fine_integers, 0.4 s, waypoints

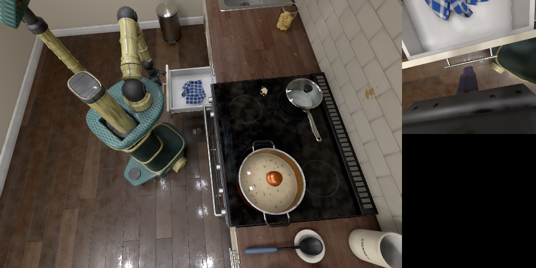R 325 209 622, 10 -11 -99, -71 -70 1, 0. Camera -133 -642 1864, 26 26 -93, 65 -76 -3
32452,20884,62228,28322,-11837,2120,0

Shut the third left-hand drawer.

31844,20177,55958,28012,-11740,2776,0
